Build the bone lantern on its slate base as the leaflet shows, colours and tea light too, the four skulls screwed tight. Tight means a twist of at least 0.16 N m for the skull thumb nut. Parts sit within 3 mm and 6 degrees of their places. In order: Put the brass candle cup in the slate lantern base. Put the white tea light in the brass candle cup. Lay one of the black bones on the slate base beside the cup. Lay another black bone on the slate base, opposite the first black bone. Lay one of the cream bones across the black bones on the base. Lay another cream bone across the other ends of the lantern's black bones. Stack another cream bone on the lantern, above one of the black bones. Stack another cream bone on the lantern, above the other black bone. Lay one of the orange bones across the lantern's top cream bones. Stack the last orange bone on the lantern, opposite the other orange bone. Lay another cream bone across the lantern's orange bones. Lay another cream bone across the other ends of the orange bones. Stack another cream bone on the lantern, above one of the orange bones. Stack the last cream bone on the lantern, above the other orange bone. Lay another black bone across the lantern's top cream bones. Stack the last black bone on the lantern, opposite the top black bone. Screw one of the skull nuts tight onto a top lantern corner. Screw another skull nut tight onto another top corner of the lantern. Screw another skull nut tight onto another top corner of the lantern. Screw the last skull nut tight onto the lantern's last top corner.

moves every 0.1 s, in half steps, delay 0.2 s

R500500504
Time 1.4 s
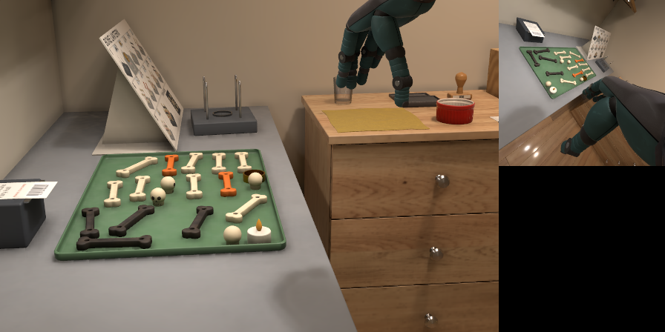C518 R537541447501600501454500589093t515490622i521603619m504605623r487605619l472601598e576500425

hold
Ri501500500r500493502l500498501
R502498502i502500500m501500500r500464501l501481507
Rm502500500r501441485l504457503
Ri502500500m502500500r503438464l509439482
Rr505460461l509450468
Rr503483471
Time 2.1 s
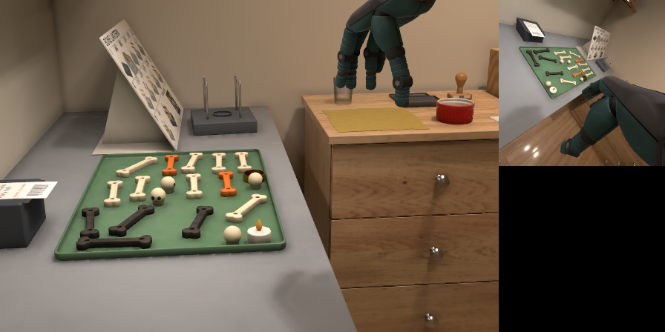C518 R537541447501600501454500589093t515490622i523603619m506605623r488549608l475561603e576499425

Rl503492483
hold
R500496504r500499497
R500484502l501500498e498484498
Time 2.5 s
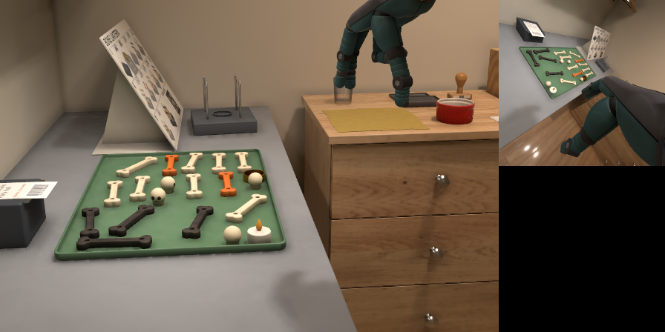C518 R537541447501600501454500589093t515490622i524603619m506605623r491532580l481533573e576499425

R502470502e500470498
R502458504l501500499e500458500
R502448504e498450500
R500440502e498442498
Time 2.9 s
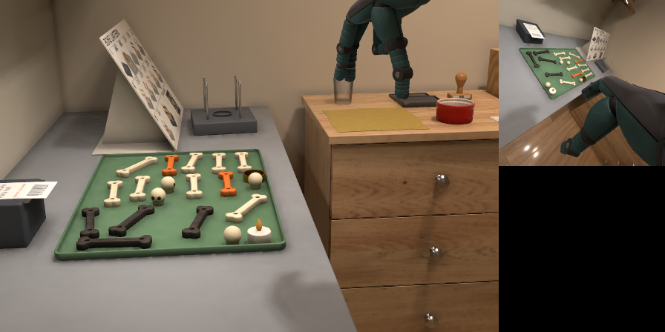C518 R537537447501600501454500589093t515490622i524603619m506605623r491531578l481533571e576494425

R500444502e498446498
R500452504e498454500
R502460504e498462498
R502460504e500460498
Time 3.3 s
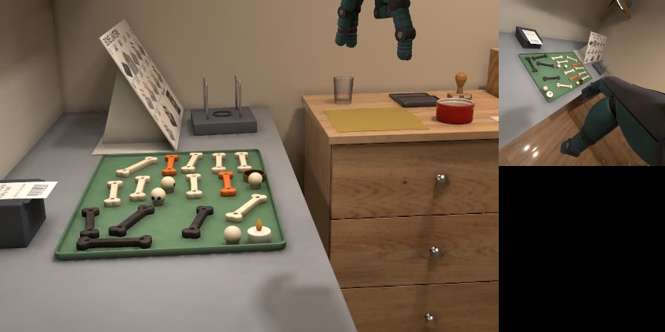C518 R537525447501600501454500589093t515490622i524603619m506605623r491531578l481533571e576482425

R500456502e498458498
R500462502e498462498
R500462504e498462498
R502462504e500462500
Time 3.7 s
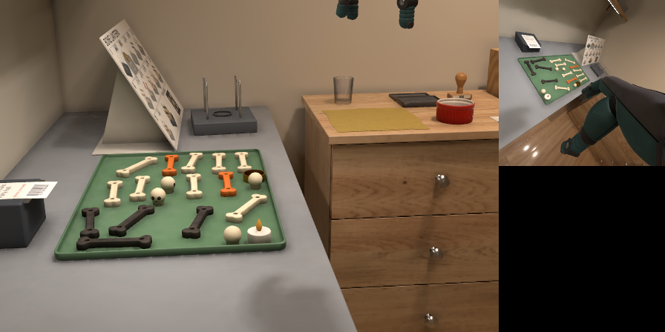C518 R537515447501600501454500589093t515490622i524603619m506605623r491531578l481533571e576474425

R502472504e500472500
hold
hold
hold
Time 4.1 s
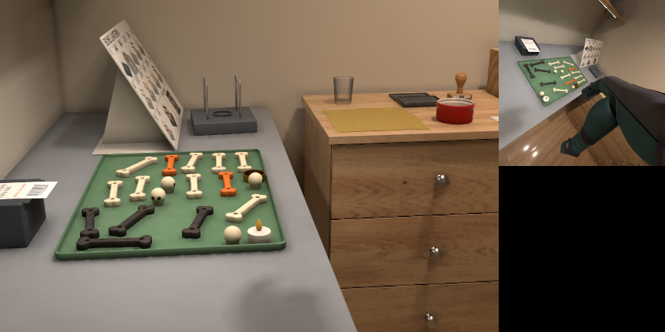C518 R537510447501600501454500589093t515490622i524603619m506605623r491531578l481533571e576468425

hold
hold
B501499501
B507497506
B515494514
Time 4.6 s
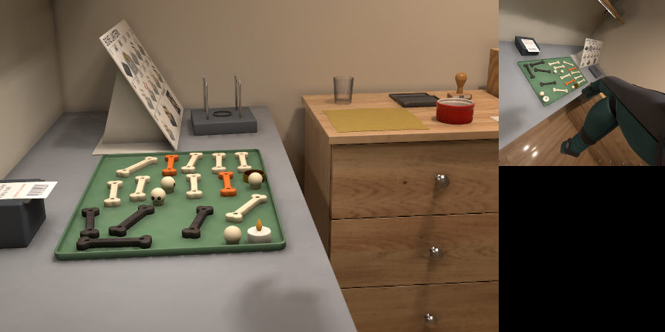C518 R537510447501600501454500589093t515490622i524603619m506605623r491531578l481533571e577468425

R500498508 B523490522
B531487530
B539484536
B546481543
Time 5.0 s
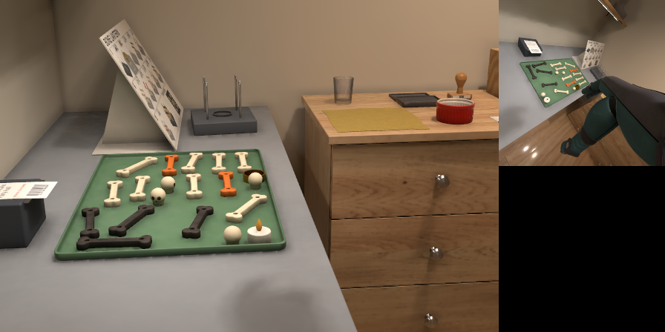C518 R535510447501600501450500586093t515490622i524603619m506605623r491531578l481533571e575468429

B552479549
B556477553
B562476558
B565475560
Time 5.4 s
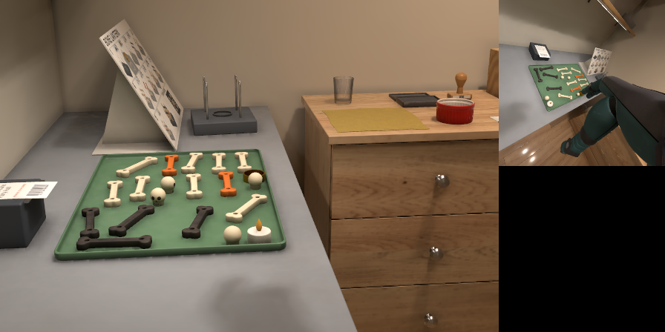C518 R530510449501600501439500579093t515490622i524603619m506605623r491531578l481533571e572468436

B567474562
B567474562
B566474562
B565475561
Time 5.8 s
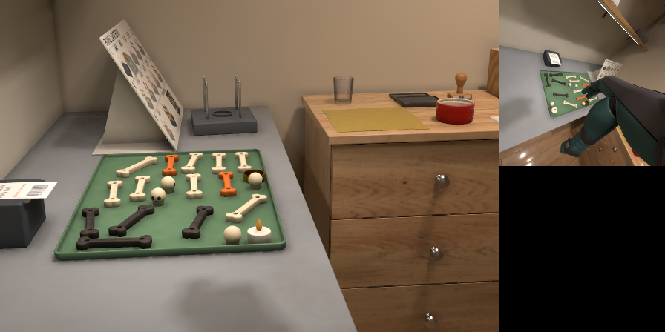C518 R523510449500600501426500567093t515490622i524603619m506605623r491531578l481533571e567468444

B562476558
B559477555
B553478550
B547481544
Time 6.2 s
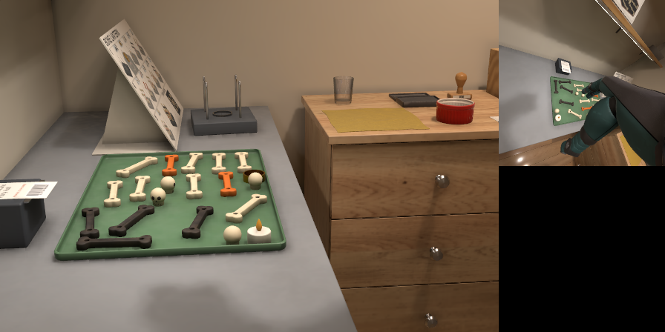C518 R516510448500600501415500553093t515490622i524603619m506605623r491531578l481533571e560468450

B540484537
B534486532
B525489524
B517492516
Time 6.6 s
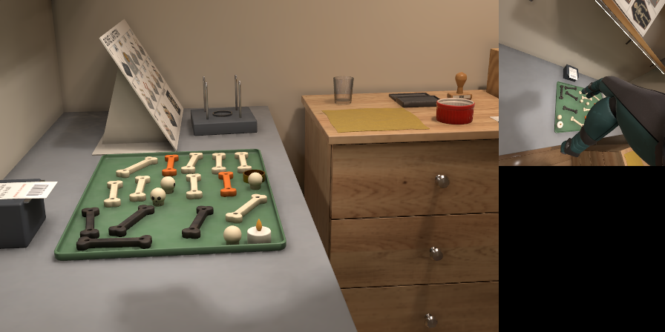C518 R511510447500600501409500542093t515490622i524603619m506605623r491531578l481533571e555468454

B509496508
hold
hold
hold
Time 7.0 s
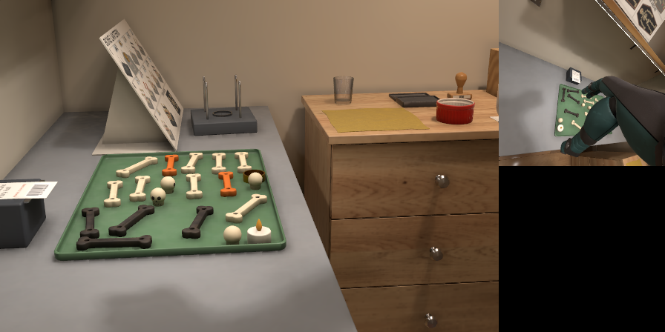C518 R509510446500600501408500538093t515490622i524603619m506605623r491531578l481533571e554468455

hold
hold
hold
hold
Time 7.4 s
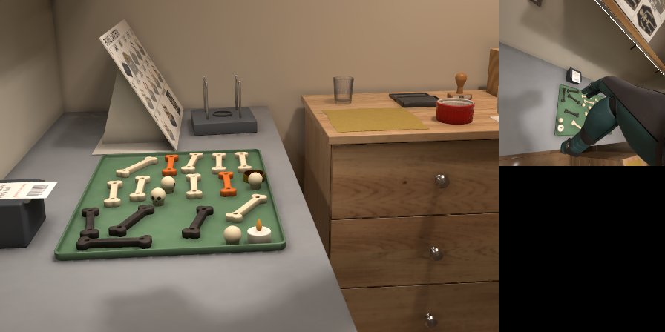C518 R510510446500600501408500538093t515490622i524603619m506605623r491531578l481533571e554468455

R488518522500494500500t500503500i500498501m500498500
R477540544500488500500t500506500i500495502m500494500
R465560567498482500500t500509500i500492502m500491500
R457572581498478500500t500510500i500491503m500489500
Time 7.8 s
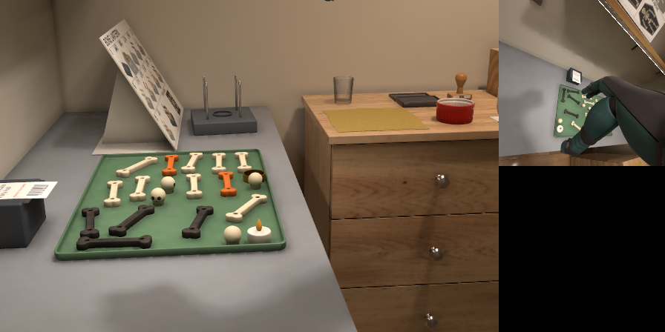C518 R507514450500600501406500534093t515493622i524601620m506603623r491531578l481533571e553472460

R452580591500476502500t500511500i500490502m500489500
R448582597500474502500t500511500i500492502m500489500
R446580599500474502500t500511500i500492501m500489500
R446578601500476502500t500508500i500493500m500495500
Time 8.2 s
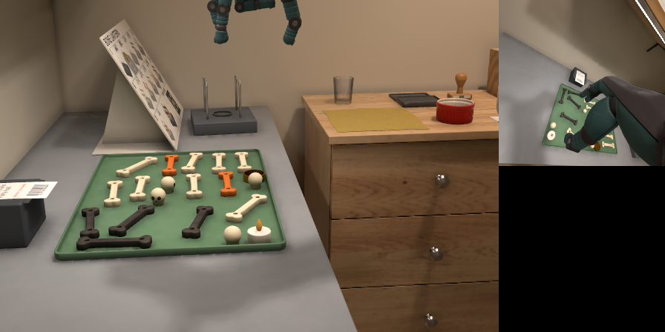C518 R498531468500600501401500517069t515505622i524590623m506590623r491531578l481533571e547486479

R446578607500478502500m500495500
R448574609498478502500t500498500i500496500
R456574613500478502500t500498500
R466572617500478502500t500501500
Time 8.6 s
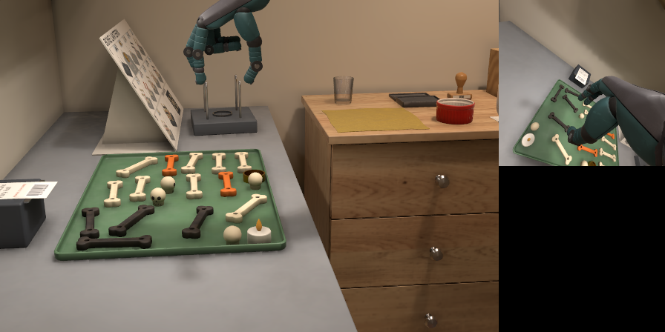C518 R486549492500600500400500498055t515512622i524582623m506582623r491531578l481533571e538499501

R480572618500478502500t500501500i500498500m500498500r500500499
R492572622500478502500t500507499i499496500m500496499r500499497l501499498
R506572618500478500500t500501500i500501500m501500500r500500499l501500500
R518572616500478500500i500501500m500502500
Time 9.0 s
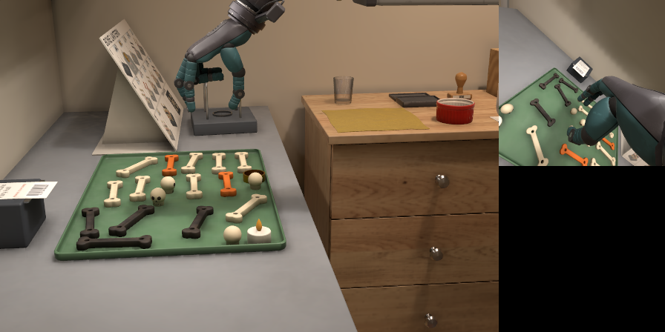C518 R482563514500600500401500483052t515513622i524580623m506580623r491531578l482532570e534512524

R532574613502478500500r500501501
R542574607502478500500m500501500
R548572595502480500500
R547566581502480500500
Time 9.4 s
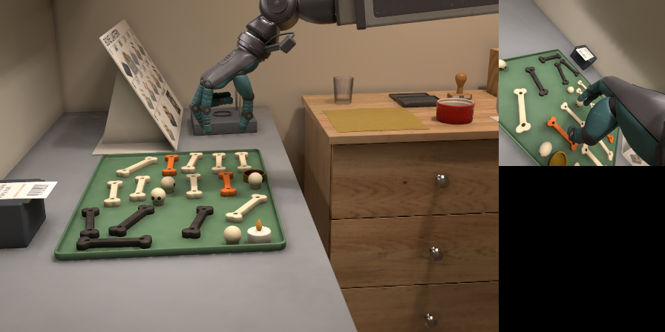C518 R489579537500600499406500467053t515513622i524581623m506582623r491532578l482532570e538524546

R541552561500484500500
R531538543500488498500
R516520524
hold
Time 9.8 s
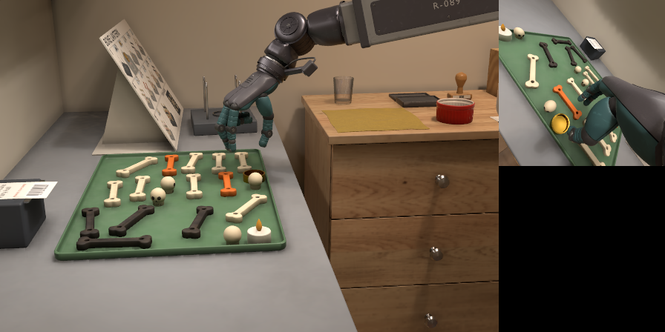C518 R498590551499600499410499456053t515513622i524581623m506582623r491532578l482532570e544534559

hold
hold
hold
hold
R498500504
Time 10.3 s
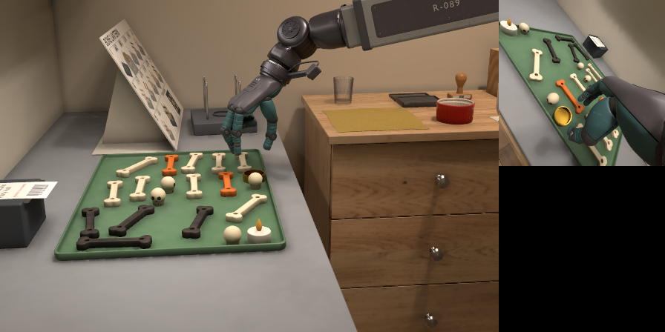C518 R498591552500600499411500455053t515513622i524581623m506582623r491532578l482532570e544534560

hold
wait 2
R502516492
R506530486
R506534486502500502500
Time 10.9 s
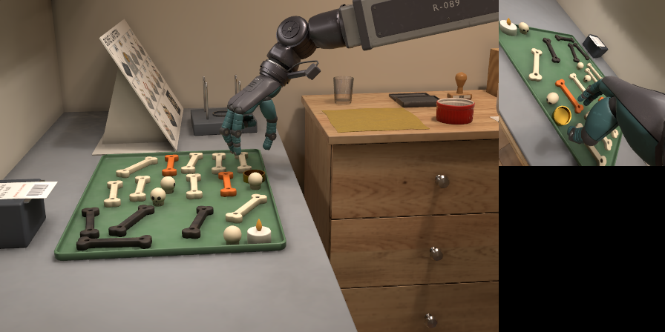C518 R498591552500600500410500455053t515513622i524581623m506582623r491532578l482532570e544535559

R504530490
R502528494500500500500
R500526500
R498526502
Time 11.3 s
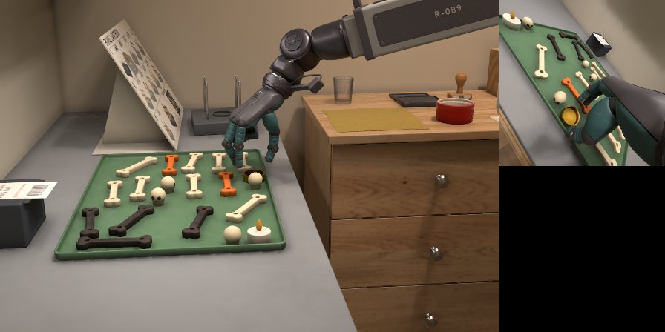C518 R499598549499600500411500455053t515513622i524581623m506582623r491532578l482532570e545540557

R498524502
R500514502
R500504502
hold
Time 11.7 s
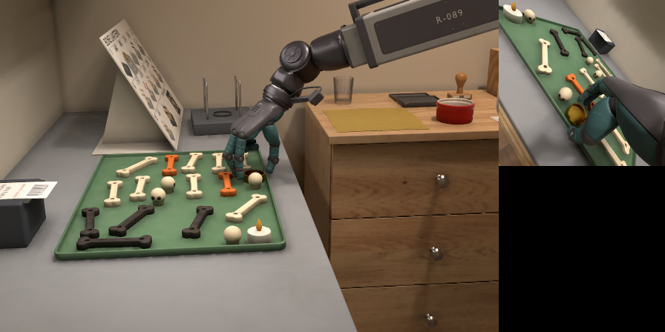C518 R499603548500600500411500455053t516513622i524581623m506582623r491532578l482532570e545544557

Rt499501500i500499500m500498500
Ri500496500m500495500
hold
Ri500496500m500495500
Ri500495500m500495500
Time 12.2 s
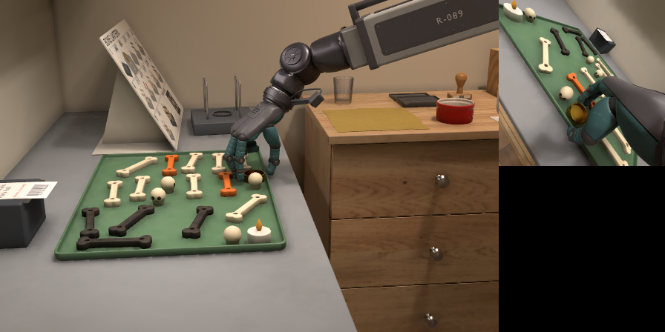C518 R499603548500600500411500455051t515512622i524579623m506579623r491532578l482532570e545544557

Ri500494500m500495500
Ri500494500m500495500
Rt500502500i500499500m500499500
Rt500507499i500497499m500498499r500499499
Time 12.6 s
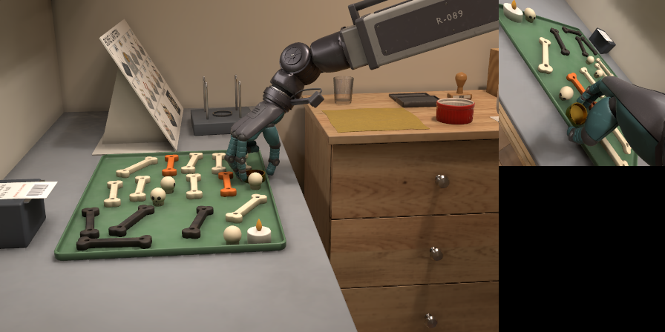C518 R499603548500600500411500455045t515513622i524574623m506573623r491532578l482532570e545544557

Rt500512498i499495499m500496498r500499496l501499497
Rt500513498i499494499m500495498l502499496
Rt500513498i499493500m500494499r500499496
Rr500499496l502500496
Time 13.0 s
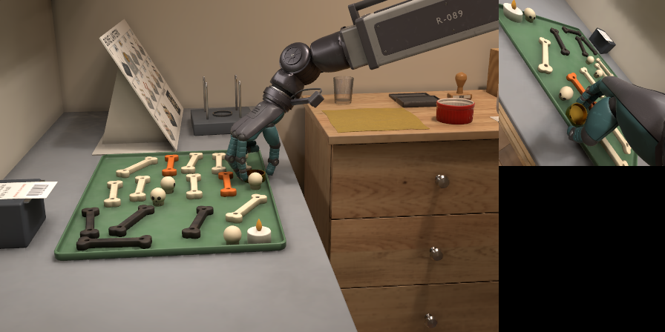C518 R499603549500600500410500455044t516514622i524573623m506573622r492531577l482532569e545544557

Rr500499496l501499496
Rt499512498i500494499r500499496l501499496
Rr500499496l501499496
Rr500499496l501500496
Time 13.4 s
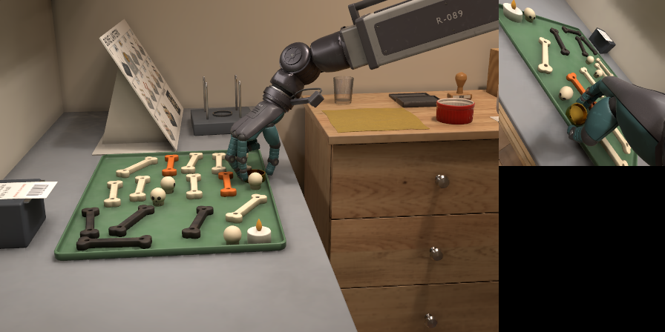C518 R499603549500600500410500455043t516514622i524573623m506572623r492530572l483531563e545544557

Rr500499496
Ri499494499r500499496l500500498
Rr500500496l500500498
Rr500500496l500501499
Rl500501499
Rr500500497
hold
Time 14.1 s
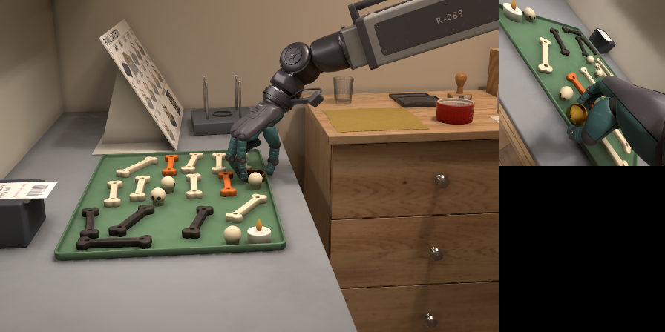C518 R499603549500600500410500456043t516514622i524573623m506572623r492528564l483531556e545544557

hold
hold
hold
hold
hold
Rt498512498
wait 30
Rt498512498
hold
hold
hold
Ri500494499
hold
Rm500494498
hold
hold
hold
hold
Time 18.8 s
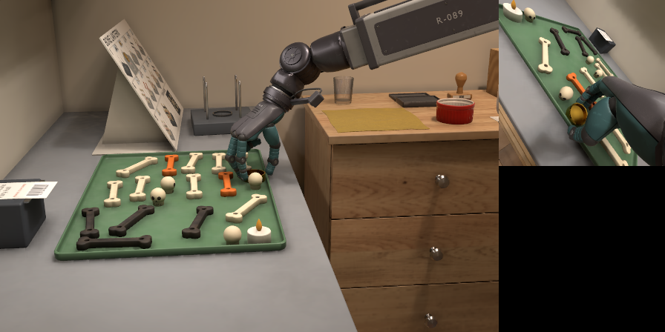C518 R499603549500600500410500456043t515514622i524573623m506572623r492528564l483531556e545544557

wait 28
Rt499512498
hold
hold
hold
hold
hold
hold
hold
hold
hold
hold
Rm500495499
hold
hold
hold
hold
hold
hold
Rm500494498
hold
hold
hold
hold
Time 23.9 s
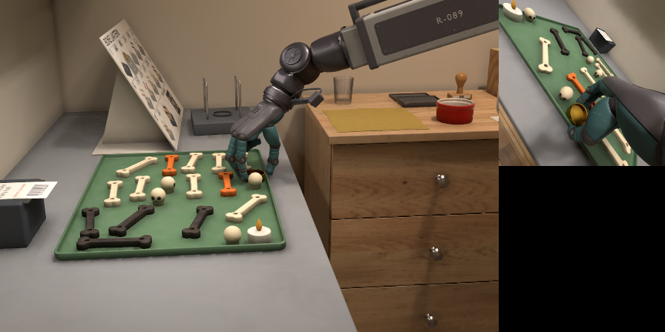C518 R499603549500600500410500456043t515514622i524573623m506572623r492528564l483531556e545544557

Rm500495499
Rt499506500i500497500m500498500r500500499
Rt500499500i500501500m500501500r500500501
Rr499500500
Ri500501500r500500499
Rt500499500i500501500m500501500r500500499
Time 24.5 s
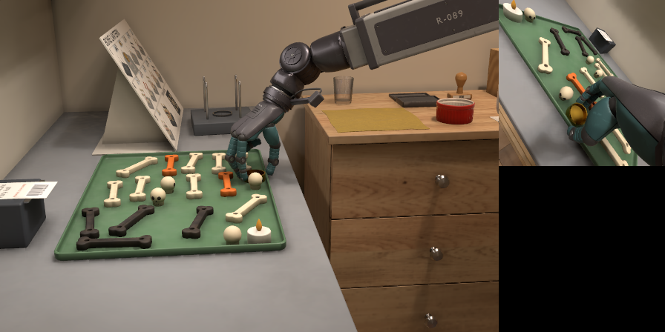C518 R499603548500600500410500455046t516513622i524574623m506574623r492528565l483531557e545544557

Rt500498500i500502500m500502500
Rt500495500i500506500m500506500r500500501l500500501
Rt499494499i500508500m500509500r500500505l500500506
Rt499497500r499502509l500499507
Rt499501500l500500506
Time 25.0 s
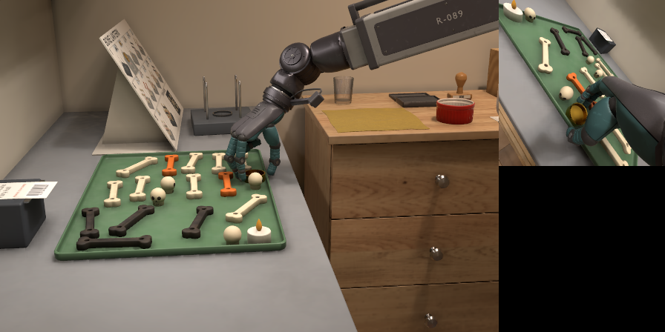C518 R499603549500600500411500455056t516509622i524580623m507579623r492528566l483531558e545544557

R500492502t500504500r499501505l500500506
R498476502502500498500i499501500r500501505l500502507
R492472502502516494500r500501503
R482478502502544490500i500499500r500501503l500502505
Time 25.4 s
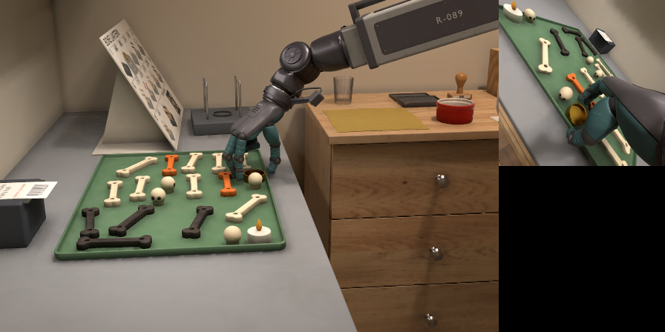C518 R499600549501600501410501456057t515511622i524583623m507584623r492530576l483531567e545542557

R480486504502562488500t500503500i500496500m500496500
R482486502502568488500t500505500
R486488502500568490500i500497500m500496500l500500501
R490490502500568492500t500502500m500499500r500500499
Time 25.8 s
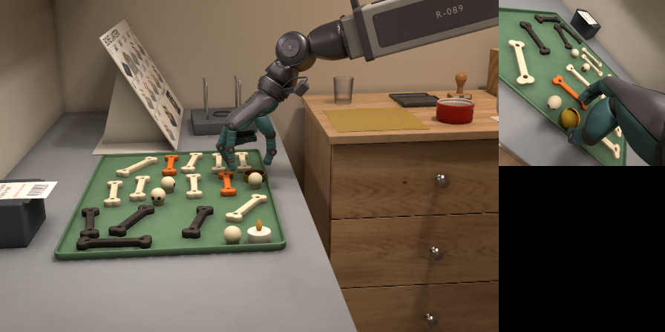C518 R496597549510600500400510499051t515514622i524580623m507580623r491531579l482532570e542537549

R496494504500568494500t500506499i500496500m500497499r500499497l500499498
R500498502500568498500t499500500i500499500m500499500r500500499l500500501
R504500502502568502500t500501500i500498500m500498500l500500501
R510500500504568504500t500498501i500502500m500501501
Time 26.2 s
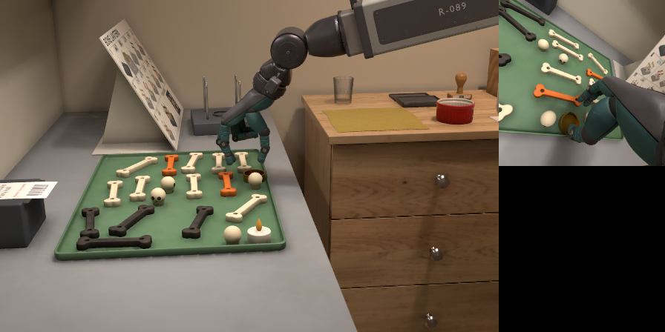C518 R496596549511599494412513546045t515518622i524578623m507578622r491531578l482532570e540535541

R516500500506568504500t500499500m500501500
R520502498508568506500
R516502498508552506500
R508500500504524502500
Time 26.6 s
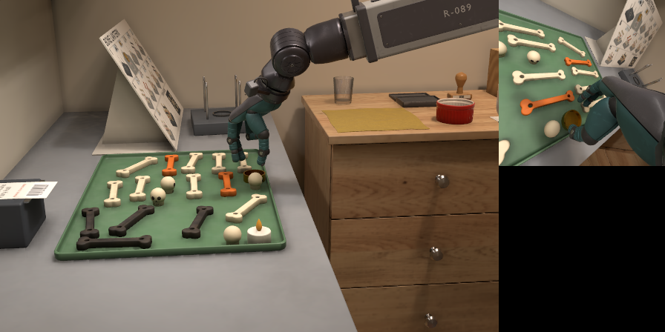C518 R498596549504600494440507580047t515516622i524579623m507579623r491531578l482532570e540536531

hold
hold
R498502502
R500510502502500500500
R502520504
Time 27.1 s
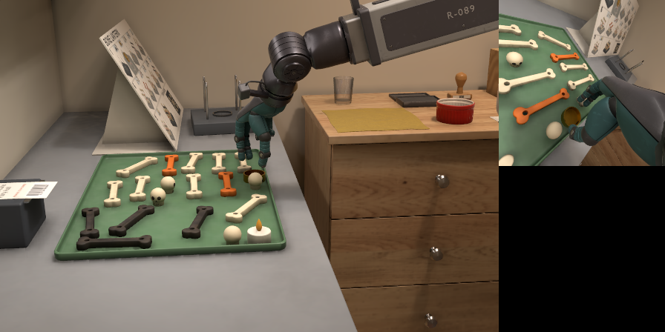C518 R499596548503600496449505586048t515516622i524579623m507579623r491531578l482532570e539537529

R502526504502500500500
R500526504
R500522502
R500520502
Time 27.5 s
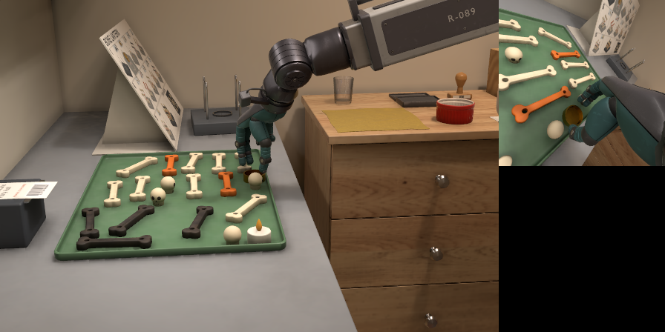C518 R500600549502600497449504586048t515516622i524579623m507579623r491531578l482532570e539541528

R500514502
hold
hold
Rt500501500i500498500m500499500
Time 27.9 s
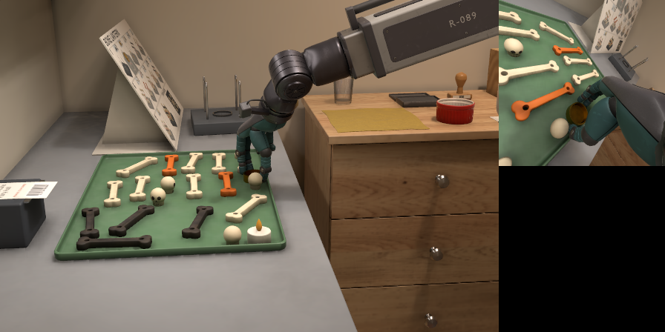C518 R500603549502600497449504586047t515516622i524579623m507579623r491531578l482532570e539543528

Rt500504500i500495500m500495500
hold
Ri500495500m500496500
Rt499503500i500495500m500496500
Rt499498500i500499500m500495500
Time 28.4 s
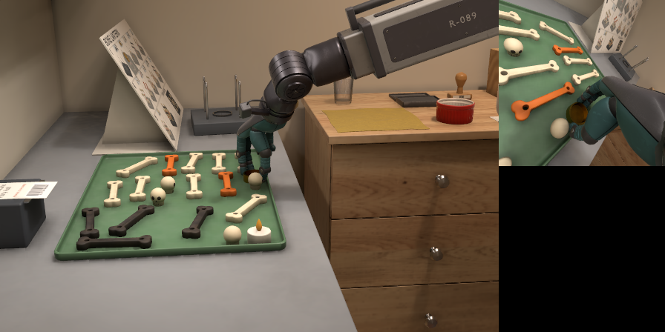C518 R500603549502600497449504586040t516519622i524575623m507575623r491531578l482532570e539543528

Rm500498500
Rt500505499i499497499r500500499l501500500
Rt501510498i499494499m500497499r500499496l501500497
Rt501512498i499493499m500496498l502499496
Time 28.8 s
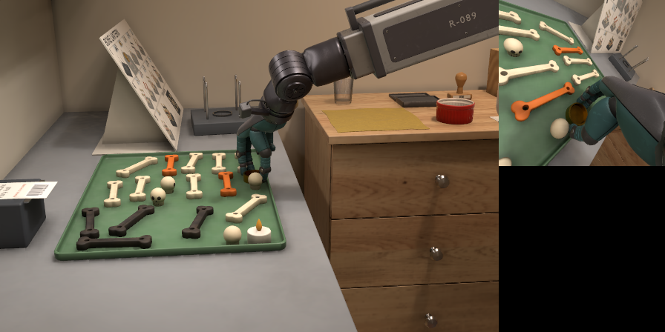C518 R500603549502600497449504586039t515519622i524574623m507573623r491531578l482532570e539543529

Rm499495498r500499496
Rr500499496l502500496
Rr500499496l501499496
Rm500496499r500499496
Rt500510498r500499496l501499496
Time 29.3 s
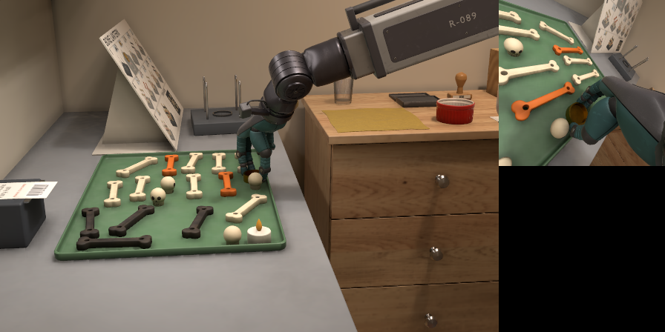C518 R500603549502600497449504586038t515520622i524573623m506572622r492530573l483531564e539543528

R500494502r500499496
R498472502
R498450504r500499496l500500498
R494436516500502500500
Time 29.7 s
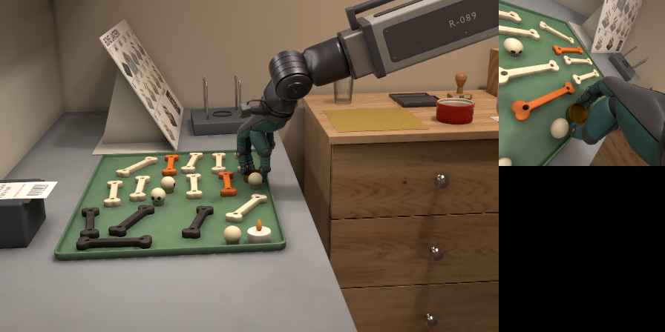C518 R500602549502600497449504586038t515520622i524573623m506572622r492529569l484530560e539541528

R487436532500504500500r500500496
R481448560500506500500l501501499
R478460590500508500500
R478466610500510502500r500500497l500501499
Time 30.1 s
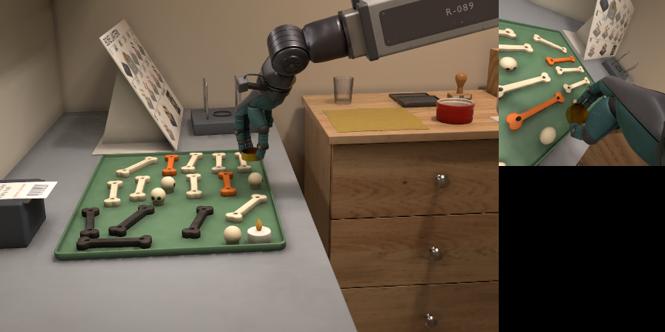C518 R497588555502600497451504587038t514520622i523573623m506572622r492528566l483530558e537531533

R478466622500512502500
R478466626500514500500
R478466626502514500500
R478464626502514500500
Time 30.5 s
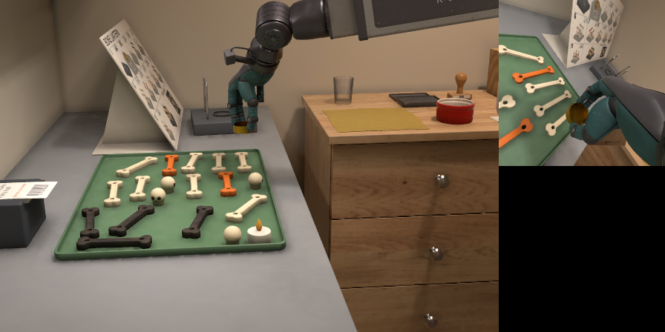C518 R493582576502600496457504590038t514520622i523573623m506572622r492528564l483531557e531525552

R478466626502514502500
R478466624502514502500
R478466626502512500500
R478466626502512500500
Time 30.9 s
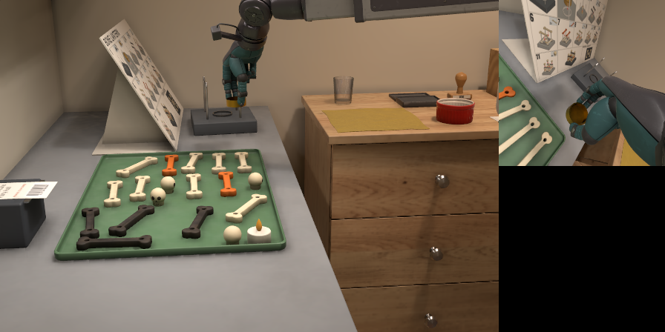C518 R489574602501600496467504594038t514520622i523573623m506572622r492528564l483531557e523520573

R478470624502514502500
R476476624502514502500
R476488624502514500500
R478496618502512500500
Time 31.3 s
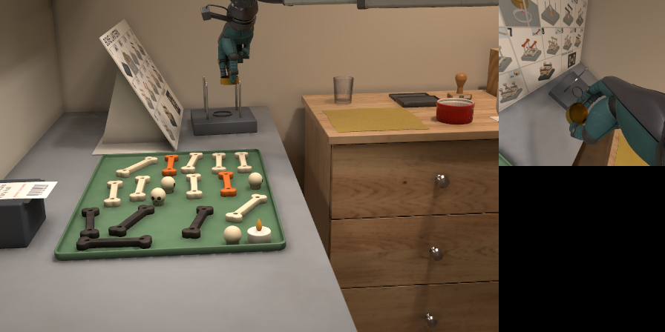C518 R484567629500600496476504597038t514520622i523573623m506572622r492528564l483531557e515514596

R482500604502510500500
R485500580502508502500
R489502558502508502500
R495502530
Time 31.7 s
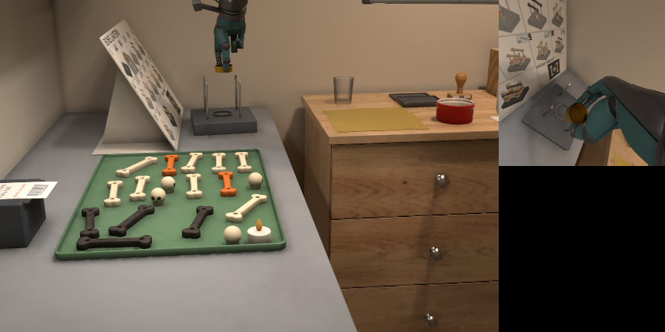C518 R480567652500600496484504599038t514520622i523573623m506572622r492528564l483531557e508514615

hold
R500500500500500500500
hold
R498502500
